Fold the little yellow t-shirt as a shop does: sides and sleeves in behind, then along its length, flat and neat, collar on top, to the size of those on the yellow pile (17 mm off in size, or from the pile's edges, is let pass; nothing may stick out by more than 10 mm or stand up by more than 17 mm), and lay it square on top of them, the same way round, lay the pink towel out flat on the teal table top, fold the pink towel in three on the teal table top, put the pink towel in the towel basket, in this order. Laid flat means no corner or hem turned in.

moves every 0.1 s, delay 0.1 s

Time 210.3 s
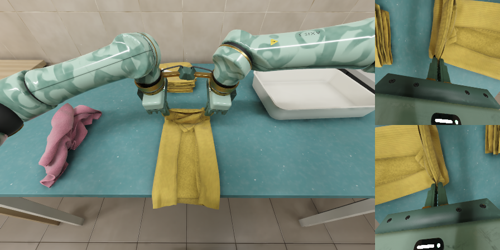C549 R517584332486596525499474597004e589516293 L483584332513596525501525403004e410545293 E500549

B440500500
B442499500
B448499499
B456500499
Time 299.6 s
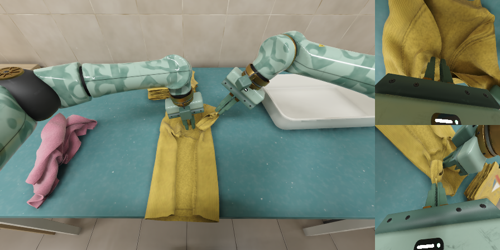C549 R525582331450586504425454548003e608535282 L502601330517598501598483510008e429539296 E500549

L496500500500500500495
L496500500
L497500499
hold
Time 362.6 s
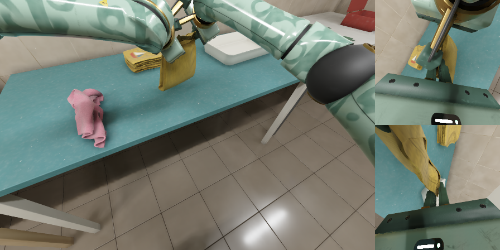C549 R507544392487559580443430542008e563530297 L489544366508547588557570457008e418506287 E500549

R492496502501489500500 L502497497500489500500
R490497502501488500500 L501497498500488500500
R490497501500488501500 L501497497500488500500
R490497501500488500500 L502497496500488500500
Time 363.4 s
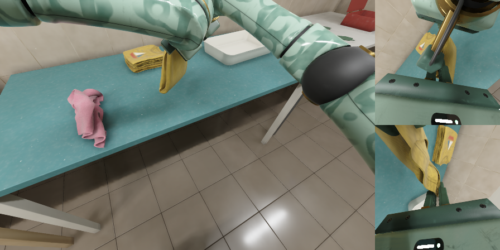C549 R500543393464558573433429523008e561530297 L490542365482547586567570476008e434501288 E500549

L500499499
R500499500 L501499499500499500500
R496499500500495500500 L501499498500495500500
R491498500500490500500 L501498496500491500500
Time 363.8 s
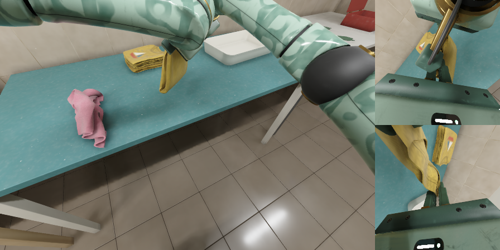C549 R499543393463559572433429523008e561530297 L490542365480547586567570476008e435501288 E500549

R491498499500489500500 L503498495500489500500
R491497499501489500500 L503498496500488500500
R491498499501490500500 L502498496500489500500
R492498499500491500500 L501498496500491500500
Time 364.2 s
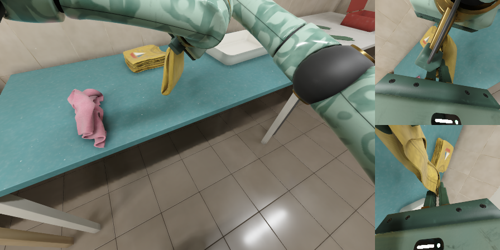C549 R495542394451558565430429511008e557530297 L491542363467547582570570487008e443500288 E500549

R493498499500492500500 L501498496500492500500
R494498499501493500500 L502498497501493500500
R495499499501495500500 L502499497501495500500
R496499499500497500500 L501499498500496500500
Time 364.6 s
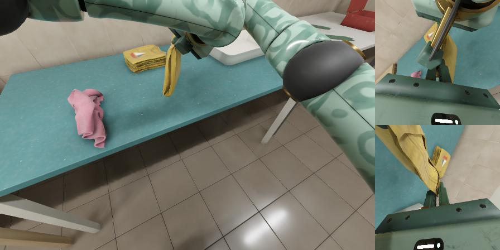C549 R493542393444558559429429503008e551528297 L492541362458547578571570496008e450500287 E500549

R498499499500498500500
hold
hold
R500499499
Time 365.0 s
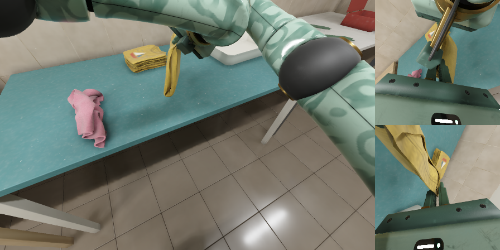C549 R492542393443558558429429501008e549527296 L492541362456547577571570497008e452500287 E500549

hold
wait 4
R501498499
hold
hold
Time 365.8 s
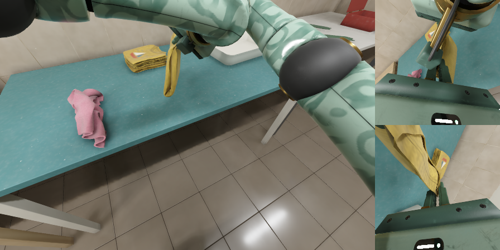C549 R492541393443558558429429502008e549527296 L492541362456547577571570497008e452500287 E500549

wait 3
R500497499 L500497498
R500494499 L500494498500500501500
R500492498500500501500 L500492498500499502500
R500491498500500502500 L500491498501499502500
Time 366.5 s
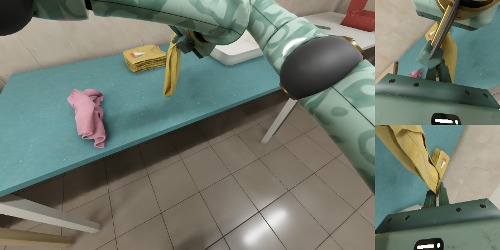C549 R492540393443558558429429502008e549526296 L492540362456547577571571497008e452500287 E500549

R501492499500500502500 L501492499
R500494499 L501494499500500501500
L500496498500500501500
R500498499
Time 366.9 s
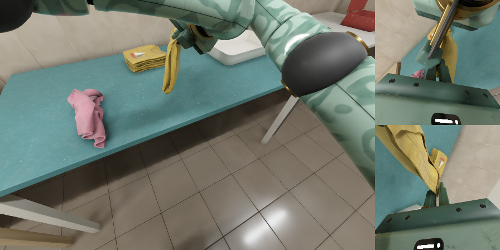C549 R492538393442557558431428502008e549525296 L492537361454546576569572498008e453499286 E500549

hold
hold
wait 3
B502499501
B503498502
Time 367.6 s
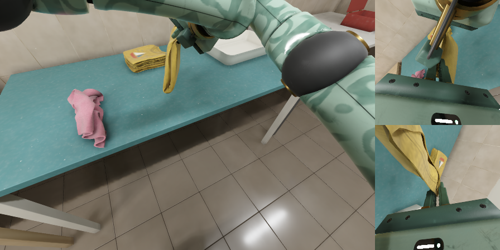C549 R492537393442557558431428502008e549525296 L492537361454545576569573498008e453499286 E500549

B503498503
B504497504
B505496504
B505496505
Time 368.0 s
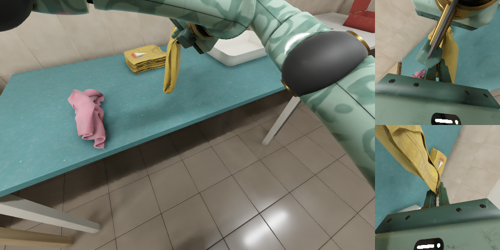C549 R492537393442557558431428502008e549525296 L492537361454545576569573498008e453499286 E500549

B506496505
B507495506
L500499500 B507494507
B508494508
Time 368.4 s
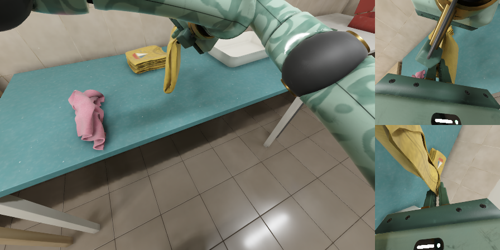C549 R492537393442557558431428502008e549525295 L492537361454546576569573498008e453499286 E500549

B509494508
B510493508
B510492509
B511492510
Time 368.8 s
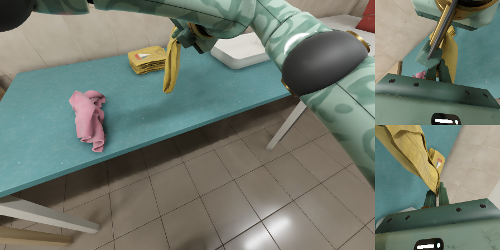C549 R492537393442557558431428502008e549525295 L492537361454546576569573498008e453499286 E500549

B511492510
B512491511
B512491511
B513491511
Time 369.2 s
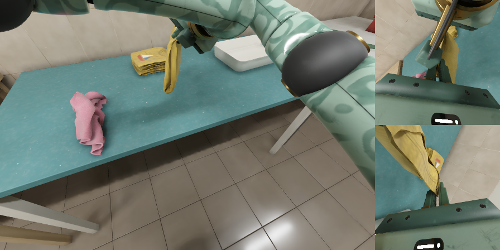C549 R492537393442557558431428502008e549525295 L492537361454545576569573498008e453499286 E500549

B514490512
B514489513
B515489513
B515489514
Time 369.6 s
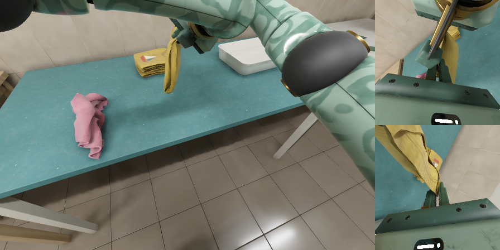C549 R492537393442557558431428502008e549525295 L492537361454546576569573498008e453499286 E500549

B515489514
B516488514
B517488514
B517488515
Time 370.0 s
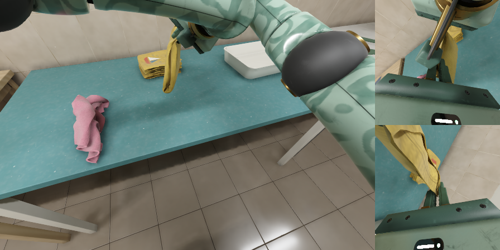C549 R492537393442557558431428502008e549525295 L492537361454545576569573498008e453499286 E500549

B517488515
B518487516
B517487516
B518487516
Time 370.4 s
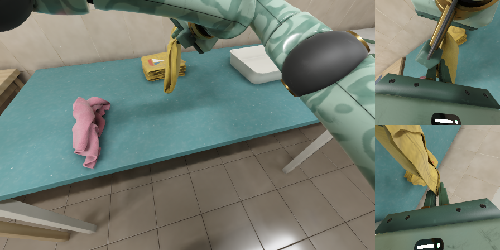C549 R492537393442557558431428502008e549525295 L492537361454545576569573498008e453499286 E500549

B518487516
B518487516
B519487516
B519486517
